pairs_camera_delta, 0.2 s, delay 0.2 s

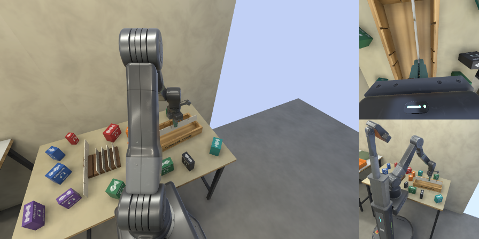R -27 33 895, 0 72 70, 51 60 -62, 2. Base. Camera 769, 0 -72 -70

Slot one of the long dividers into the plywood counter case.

position x=+0 y=+7 z=+7 rotation rx=+0.2 ry=+0.5 rz=-0.1 grip=-2 | base forward=+0 left=+0 turn_left=+0.0
